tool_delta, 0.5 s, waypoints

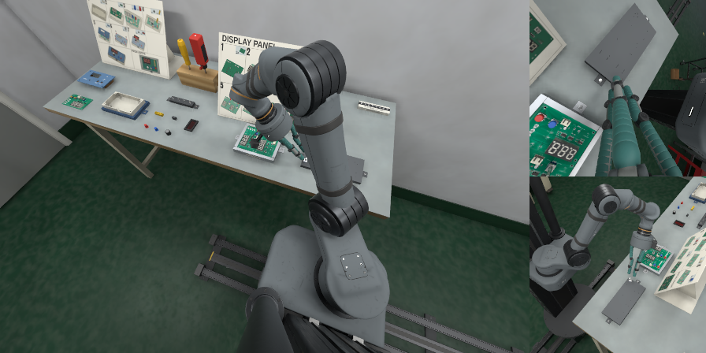R 127 573 399, 59 80 -10, 73 -59 -35, 21. Base. Camera 635, 0 88 47, 100 0 0

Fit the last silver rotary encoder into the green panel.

R508537489561511477500 B500499500
